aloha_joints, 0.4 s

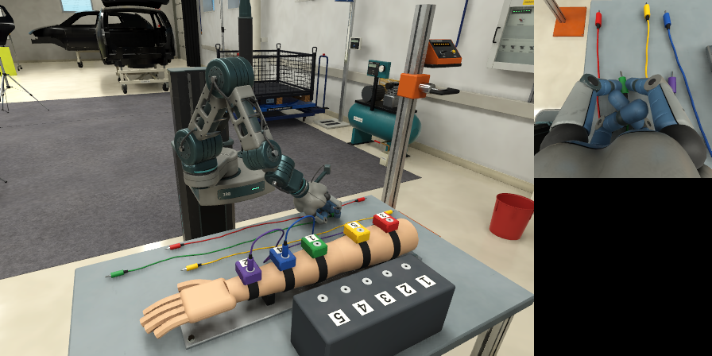R joints 39 -61 28 130 -41 0 76, 440 235 15, 1 71 -71, 70 -51 -50, 0, tips 0 -15 156, 19 0 159, 0 -16 128, 24 0 98. Torso joints 530. Base. Camera 1150 -339 552, -81 40 -42, 44 90 1
[0.680, -1.071, 0.491, 2.271, -0.708, 0.000, 1.334, 0.00, 0.000, -0.015, 0.156, 0.019, 0.000, 0.159, 0.000, -0.016, 0.128, 0.024, 0.000, 0.098, 0.530, 0.000, 0.000, 0.000]

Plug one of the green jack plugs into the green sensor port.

[0.666, -1.083, 0.254, 2.254, -0.607, 0.243, 1.353, 0.00, 0.000, 0.001, 0.146, 0.003, 0.000, 0.151, 0.000, -0.018, 0.127, 0.023, 0.000, 0.099, 0.530, 0.000, 0.000, 0.000]
